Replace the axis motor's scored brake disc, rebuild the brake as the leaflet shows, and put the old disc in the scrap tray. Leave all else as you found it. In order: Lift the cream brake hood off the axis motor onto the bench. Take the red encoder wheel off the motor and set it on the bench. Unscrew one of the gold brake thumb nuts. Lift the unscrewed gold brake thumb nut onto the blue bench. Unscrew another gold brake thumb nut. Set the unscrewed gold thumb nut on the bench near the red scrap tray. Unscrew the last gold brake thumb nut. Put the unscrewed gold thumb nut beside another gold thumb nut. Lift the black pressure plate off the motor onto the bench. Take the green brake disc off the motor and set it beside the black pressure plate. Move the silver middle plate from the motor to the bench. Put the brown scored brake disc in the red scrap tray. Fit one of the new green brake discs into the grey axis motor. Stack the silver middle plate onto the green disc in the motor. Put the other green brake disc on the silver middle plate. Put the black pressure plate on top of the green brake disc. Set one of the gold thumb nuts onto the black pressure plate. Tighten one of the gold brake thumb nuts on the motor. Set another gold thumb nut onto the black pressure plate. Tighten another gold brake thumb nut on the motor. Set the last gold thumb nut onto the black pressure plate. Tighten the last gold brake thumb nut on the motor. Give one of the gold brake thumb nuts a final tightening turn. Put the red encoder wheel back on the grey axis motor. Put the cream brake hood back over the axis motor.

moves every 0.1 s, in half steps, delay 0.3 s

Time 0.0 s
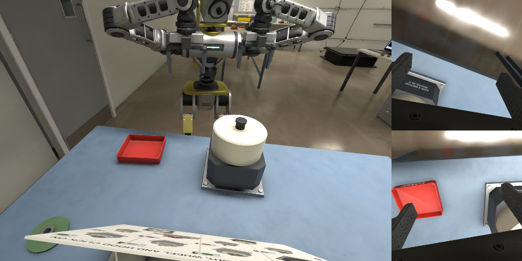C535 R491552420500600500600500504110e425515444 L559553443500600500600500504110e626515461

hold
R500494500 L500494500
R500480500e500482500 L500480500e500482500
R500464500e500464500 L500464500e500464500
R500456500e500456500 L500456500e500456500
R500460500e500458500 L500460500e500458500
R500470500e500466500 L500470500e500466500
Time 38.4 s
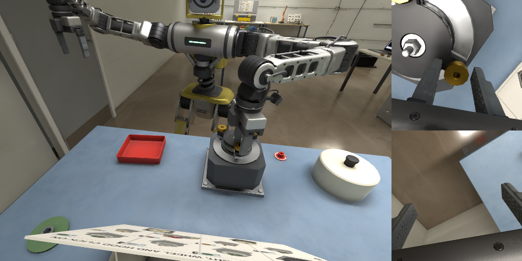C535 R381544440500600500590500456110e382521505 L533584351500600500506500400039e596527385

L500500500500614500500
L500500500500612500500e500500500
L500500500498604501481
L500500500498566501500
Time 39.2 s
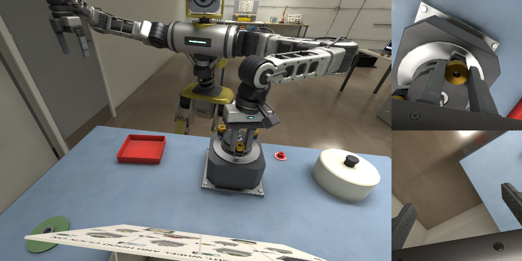C535 R381544440500600500590500456110e382520505 L532584351499600500400499493029e596528385

hold
L502500499500452500500
L502500499500406500500e501492502
L502500499502388499500
L502500499502386499500
L502500499502384499500
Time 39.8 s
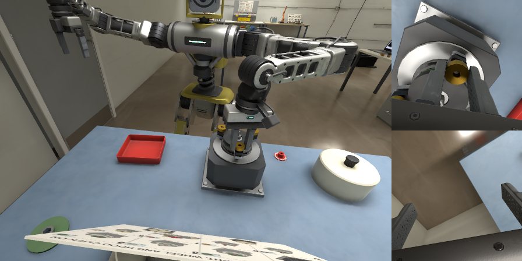C535 R381544440500600500590500456110e382520505 L532584351499600500402499481028e596528385

L502500499502384499500
L502500499502386499500e500496500
L502500499502386499500
L502500499502384499500
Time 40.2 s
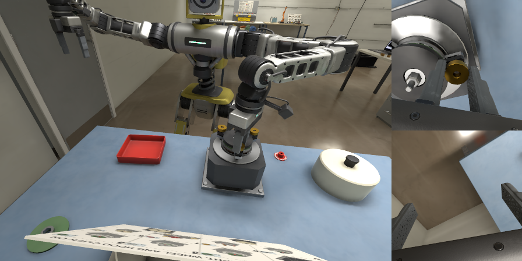C535 R381544440500600500590500456110e382521505 L532584351499600500449500414028e596527385

L502500499502384499500e501492502
L502500499502386499500
L502500499502386499500
L502500499502384499500
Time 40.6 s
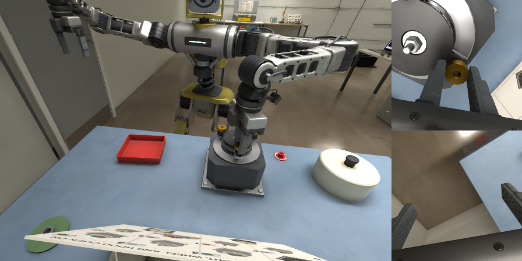C535 R381544440500600500590500456110e382521505 L532584351499600500531500405028e596527385

L502500499501384502500
L502500499501386502500e500496500
L502500499502386499500
L502498499500384500500
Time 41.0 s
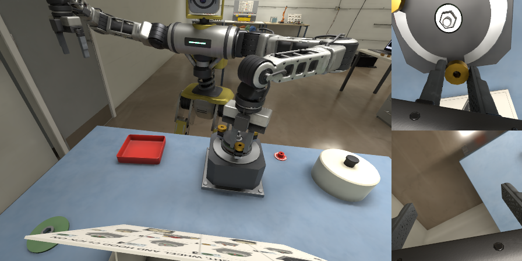C535 R381544440500600500590500456110e382521505 L532584351500600500592500460028e596526385

L502496499500384500500e501494502
L502496499500386500500
L502494499500386500500
L502494499500386500500e500496500
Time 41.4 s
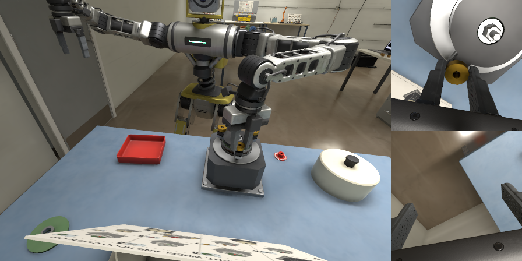C535 R381544440500600500590500456110e382521505 L532584351500600500590500543028e596526385

L500496500500394500500
L500498500500434500500
L500500500500476500500
hold
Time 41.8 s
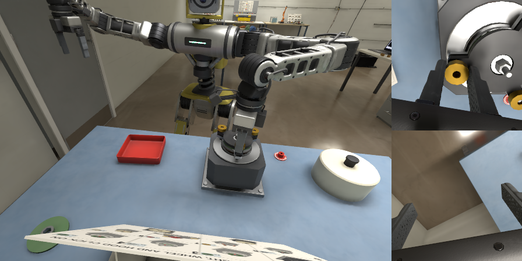C535 R381544439500600500590500456110e382521505 L533583351500600500527500596028e596525385

hold
L500478500
L500456500
L500446500e499478503
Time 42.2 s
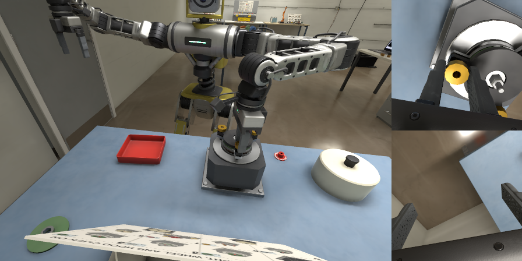C535 R381544440500600500590500456110e382521505 L533583351500600500497500600028e596525385

L501450502e497474502
L500468500e498486501
hold
hold
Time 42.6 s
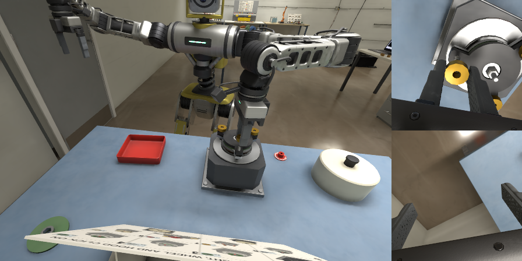C535 R381544440500600500590500456110e382521505 L533576351500600500497500600028e596522386

hold
L530502488500532500500
L562502474500566500500
L583504466500582500500
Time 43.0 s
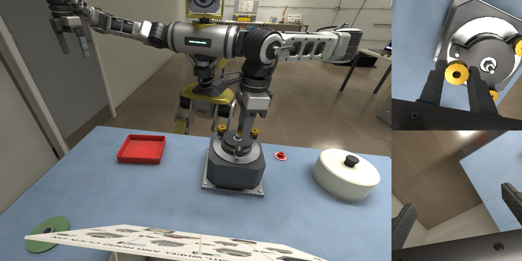C535 R381544440500600500590500456110e382521505 L533571351500600500498500600028e596520386

L586508463500590500500
L586514463500594500500
L584522464499594498500e526508521
L579536468499594498500e522508519
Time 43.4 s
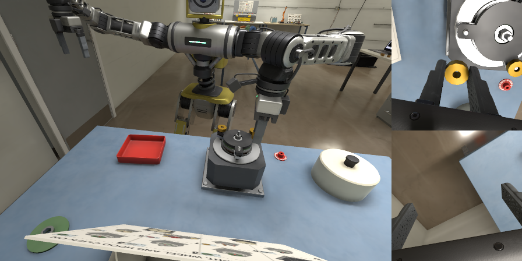C535 R381544440500600500590500456110e382521505 L544572346500600500537500593028e602523389

L572548468498594501500e516512514
L567558471498594501500
L564564473499594498500
L560568475499596498500
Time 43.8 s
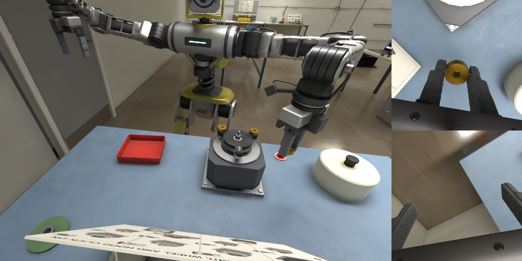C535 R381544440500600500590500456110e382521505 L562577338500600500588500547028e608525394

L560568475500596500500
L562568474498594501500
L559570474497594499500
L556576476497590499500
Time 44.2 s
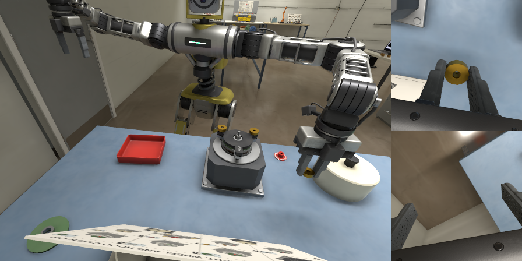C535 R381544440500600500590500456110e382521505 L576591332500600501598500479028e609530395

L548580478499578498500e478520481
L531574485499550498500e479522485
L512562492498524501500e482524488
L502550499
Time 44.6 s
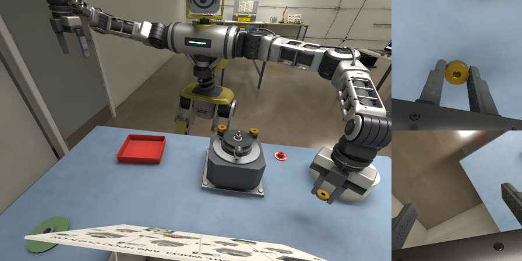C535 R381544440500600499590500456110e382521505 L589607326499600500562501421028e608535394

L500536500500502500500
L500518500
L500506500
L500502500
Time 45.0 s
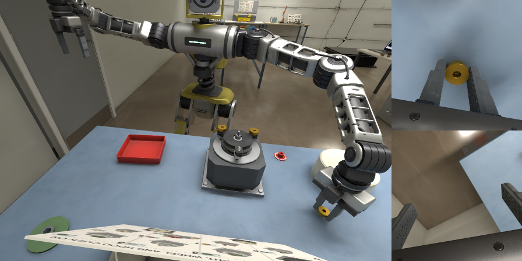C535 R381544440500600500590500456110e382521505 L593621324499600500541501409028e603540391

hold
L500502500500500500516
hold
hold
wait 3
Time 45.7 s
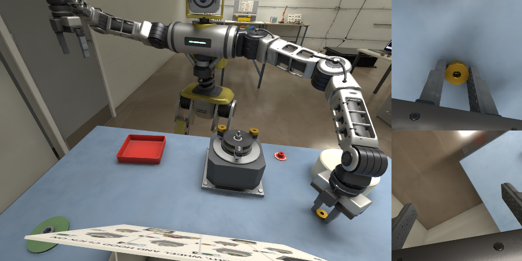C535 R381544440500600500590500456110e382521505 L593623324500600500541500409028e603541390

hold
L500500500
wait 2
L498466501500502500500
L496430505500510500500
L485410517500534500500
L472410530500560500500
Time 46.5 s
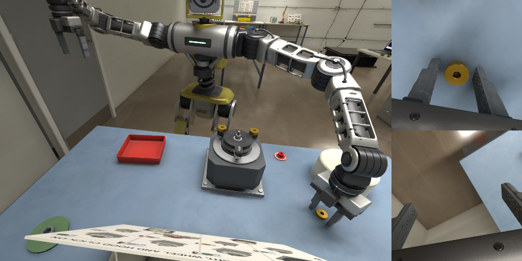C535 R381544440500600500590500456110e382521505 L593624324499600500541500409044e603541390

L461418539500578500500
L456428545500590500500
L454430547500594500500
Re500502500 L454430547500594500500e518480520
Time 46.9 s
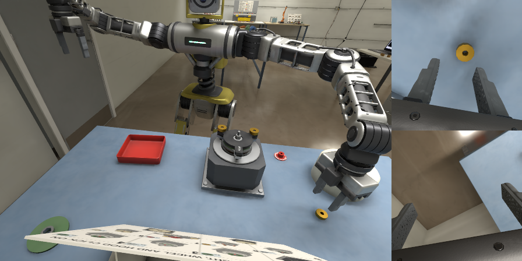C535 R381544440500600500590500456110e382521505 L591609327500600500524500403044e609535395

L454432547500594500500e513480516
L452434548502594499500
L452438550502594499500
L448444553501594502500
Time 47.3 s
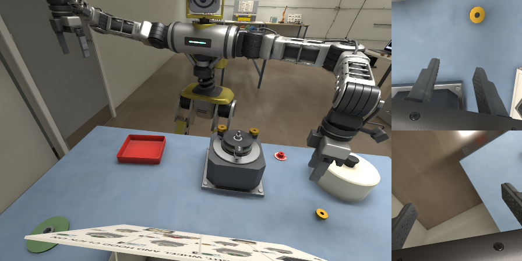C535 R381544440500600500590500456110e382521505 L580590338500600499451499413044e615530401

L443456559501594502500
L438470562502594499500
L434482564502594499500
L435494566501592502500
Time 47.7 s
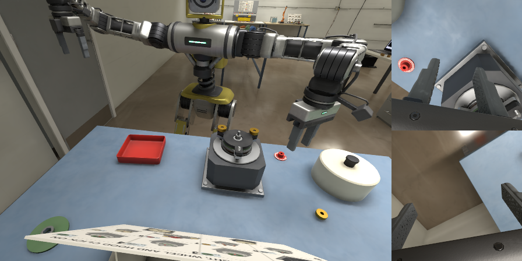C535 R381544440500600500590500456110e382521505 L570577349500600499406500467044e617528404

L437510565501588502500e492492491
L443526559500578500500
L465540535500548500500
L489550512503518501500
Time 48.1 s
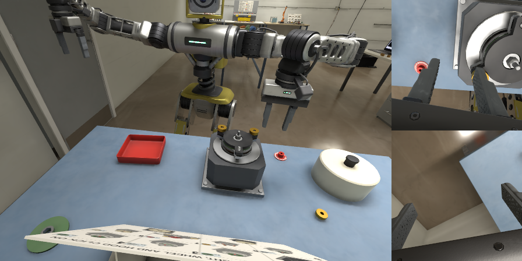C535 R381544440500600500590500456110e382521505 L558572361500600500404500528044e616528402

L498546501
L500536500
L500520500
hold
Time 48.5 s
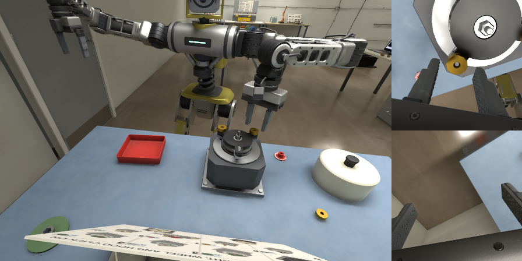C535 R381544440500600500590500456110e382521505 L548579372500600500427500569044e614528400

hold
L500500500
L500500500498500501475
hold
hold
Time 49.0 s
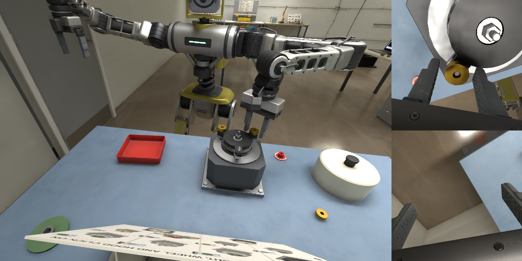C535 R381544440500600500590500456110e382521505 L548585372500600501427500569044e614529400

hold
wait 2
L502500499502450499500
L502500499502400499500
L502500499500380500500
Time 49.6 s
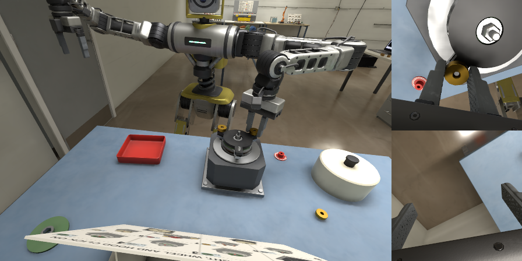C535 R381544440500600500590500456110e382521505 L548585372499600500427500569029e615529401

L500500500500378500500e498494501
L500500500500378500500
L500500500500380500500
L500500500500382500500
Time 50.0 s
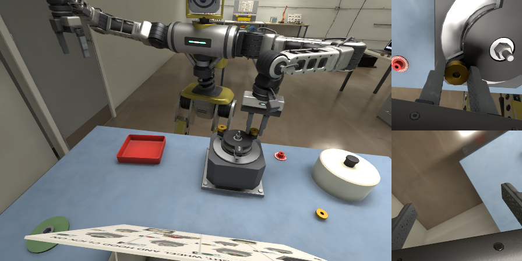C535 R381544440500600500590500456110e382521505 L548585372500600500402500517029e615530401

L500500500500382500500
L500500500502380499500
L499500498502380499500e500494500
L499500498501380502500
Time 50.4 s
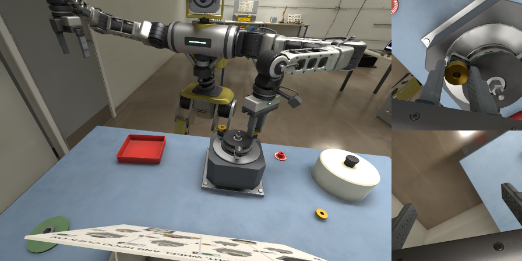C535 R381544440500600500590500456110e382521505 L548585372500600500418500442029e615529401

L499500498501380502500
L499500498501380502500
L499500498501380502500
L499500498501380502500
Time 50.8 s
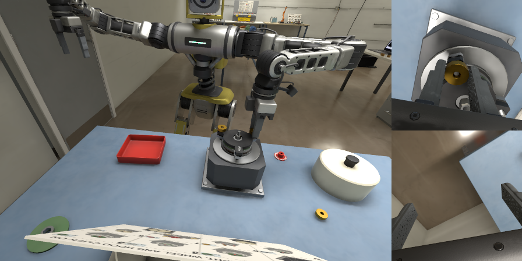C535 R381544440500600500590500456110e382521505 L549585372500600500494500400029e615529401

L499500498501380502500e497496499
L499500498501380502500
L501500497501380502500
L501500497501380502500
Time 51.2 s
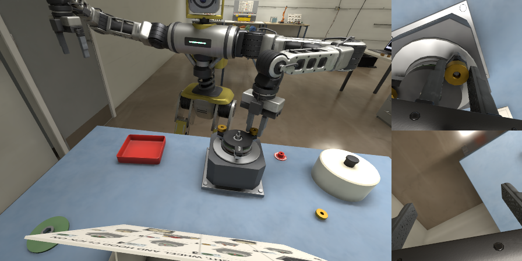C535 R381544440500600500590500456110e382521505 L549585372500600500575500433029e615530401

L501500497501380502500
L501500497500380500500e501496502
L501500497500380500500
L501500497500380500500
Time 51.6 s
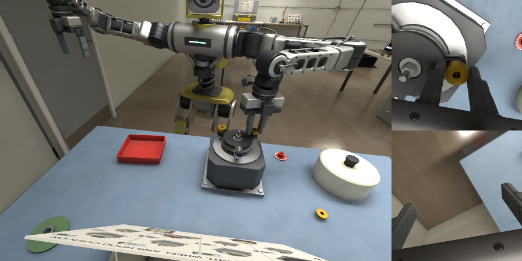C535 R381544440500600500590500456110e382521505 L548585372500600500596500528029e614529401

L501500497500388500515
L502500499500430500510
hold
hold
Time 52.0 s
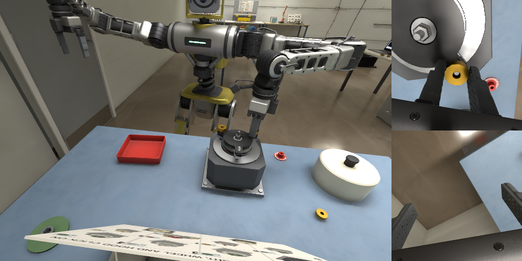C535 R381544440500600500590500456110e382521505 L548585372500600500538500592029e614529401

L500500500500508500500
L500500500500550500500e501496502
L500500500500594500500
L499500498500616500500
